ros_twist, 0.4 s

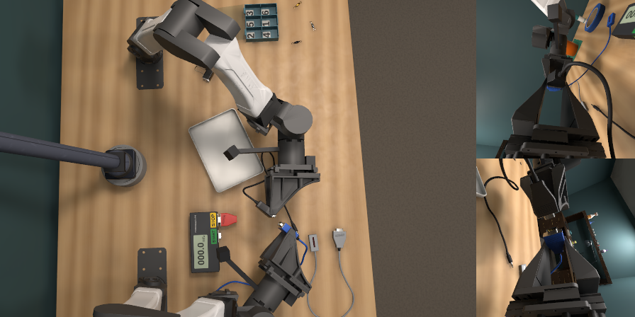R 373 -172 144, 65 76 -8, 20 -7 98, 30. L 342 -122 153, -5 -100 -1, -13 2 -99, 30. Camera 275 -131 965, 0 14 -99, 100 -4 0

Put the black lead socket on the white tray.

right_twist: {linear: {x: -0.012, y: 0.027, z: 0.003}, angular: {x: 0.00, y: -0.03, z: 0.10}}
right_gripper: {position: 0.025}
left_twist: {linear: {x: 0.000, y: 0.000, z: -0.002}, angular: {x: 0.00, y: -0.01, z: 0.00}}
left_gripper: {position: 0.025}
